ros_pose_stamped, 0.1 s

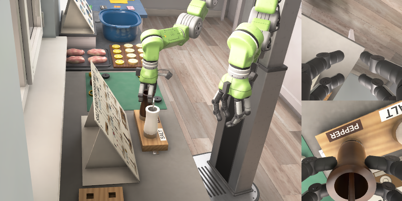R 470 80 122, 0 0 -100, 53 85 0, 32, tips 18 -25 130, 18 24 130, -18 24 130, -18 -25 130. L 384 502 288, 0 0 -100, -26 97 0, 21, tips 18 18 147, 18 -18 147, -18 -18 146, -18 18 147. Base. Camera 994 1253 887, -36 -78 -51, -92 37 8
right_pose: {position: {x: 0.4702, y: 0.0801, z: 0.1215}, orientation: {x: -0.277, y: -0.961, z: 0.000, w: 0.001}}
right_gripper: {position: 0.0322}
right_thumb: {thumb_x: 0.0185, thumb_y: -0.0246, thumb_z: 0.1299}
right_index: {index_x: 0.0184, index_y: 0.0235, index_z: 0.1299}
right_middle: {middle_x: -0.0184, middle_y: 0.0237, middle_z: 0.1299}
right_ring: {ring_x: -0.0184, ring_y: -0.0245, ring_z: 0.1302}
left_pose: {position: {x: 0.3839, y: 0.5020, z: 0.2875}, orientation: {x: 0.132, y: -0.991, z: -0.001, w: 0.002}}
left_gripper: {position: 0.0208}
left_thumb: {thumb_x: 0.0183, thumb_y: 0.0185, thumb_z: 0.1466}
left_index: {index_x: 0.0184, index_y: -0.0184, index_z: 0.1469}
left_middle: {middle_x: -0.0184, middle_y: -0.0179, middle_z: 0.1464}
left_ring: {ring_x: -0.0184, ring_y: 0.0181, ring_z: 0.1466}
base: {forward: 0.0000, left: 0.0000, turn_left: 0.000}

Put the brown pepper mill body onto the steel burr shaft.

right_pose: {position: {x: 0.4703, y: 0.0801, z: 0.1220}, orientation: {x: -0.277, y: -0.961, z: 0.000, w: 0.000}}
right_gripper: {position: 0.0337}
right_thumb: {thumb_x: 0.0185, thumb_y: -0.0258, thumb_z: 0.1299}
right_index: {index_x: 0.0184, index_y: 0.0245, index_z: 0.1299}
right_middle: {middle_x: -0.0184, middle_y: 0.0247, middle_z: 0.1299}
right_ring: {ring_x: -0.0184, ring_y: -0.0257, ring_z: 0.1303}
left_pose: {position: {x: 0.3839, y: 0.5021, z: 0.2874}, orientation: {x: 0.132, y: -0.991, z: -0.001, w: 0.002}}
left_gripper: {position: 0.0212}
left_thumb: {thumb_x: 0.0183, thumb_y: 0.0183, thumb_z: 0.1466}
left_index: {index_x: 0.0184, index_y: -0.0188, index_z: 0.1462}
left_middle: {middle_x: -0.0184, middle_y: -0.0173, middle_z: 0.1464}
left_ring: {ring_x: -0.0184, ring_y: 0.0179, ring_z: 0.1466}
base: {forward: 0.0000, left: -0.0001, turn_left: 0.000}
